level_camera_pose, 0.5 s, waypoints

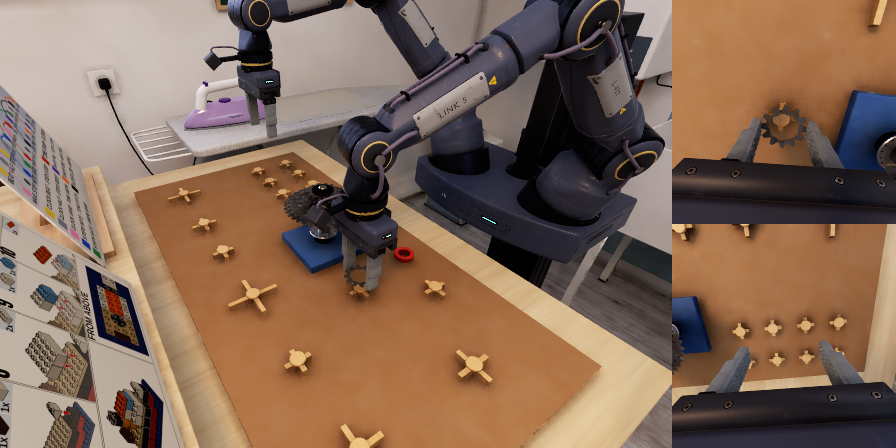R -163 289 818, 0 100 2, -56 -2 83, 80. L 42 422 478, 0 100 -1, -57 0 82, 51. Base. Camera 482, 0 56 83, 100 0 0
R459572454500600502444498583080 L510605370500600499443500582051 B500500500

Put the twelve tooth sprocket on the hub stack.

R459572455 L506580380496600496438501578041
